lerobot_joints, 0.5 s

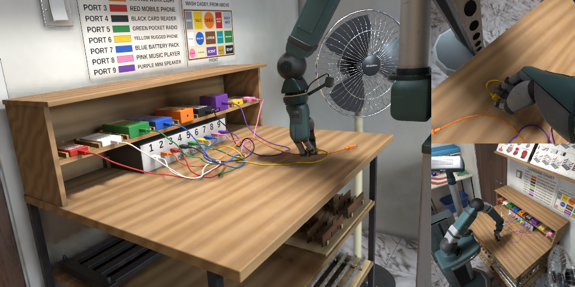R joints -94 46 104 35 -90, 64 442 816, 61 -3 -80, -79 -11 -60, 5, tips 15 34 124, 25 55 125, 7 54 125. Torso joints 645. Base. Camera -895 12 1117, 76 61 -25, 61 -79 -8
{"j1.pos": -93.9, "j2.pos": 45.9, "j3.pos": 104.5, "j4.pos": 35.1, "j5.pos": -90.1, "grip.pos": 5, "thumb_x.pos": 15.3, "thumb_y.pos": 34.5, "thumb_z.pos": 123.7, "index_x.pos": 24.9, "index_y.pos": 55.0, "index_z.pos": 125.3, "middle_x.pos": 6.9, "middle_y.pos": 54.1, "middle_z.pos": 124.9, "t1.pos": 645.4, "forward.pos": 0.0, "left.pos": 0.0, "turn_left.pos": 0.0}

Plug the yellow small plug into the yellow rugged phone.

{"j1.pos": -95.5, "j2.pos": 53.7, "j3.pos": 90.4, "j4.pos": 56.1, "j5.pos": -122.9, "grip.pos": 0, "thumb_x.pos": 17.6, "thumb_y.pos": 48.4, "thumb_z.pos": 118.9, "index_x.pos": 22.5, "index_y.pos": 48.7, "index_z.pos": 123.4, "middle_x.pos": 5.6, "middle_y.pos": 47.2, "middle_z.pos": 121.5, "t1.pos": 645.4, "forward.pos": 0.2, "left.pos": 0.0, "turn_left.pos": 0.0}
